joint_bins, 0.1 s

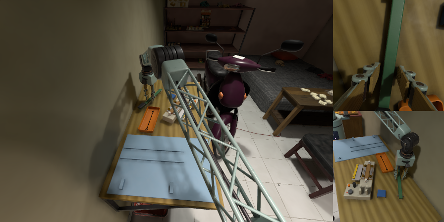R joints -25 69 46 0 65 50, 1001 446 46, 0 0 -100, -42 -91 0, 42. Torso joints 145. Camera 63 217 760, 73 6 -68, 9 -100 0

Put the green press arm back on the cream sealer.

128 128 128 128 129 128 3 128
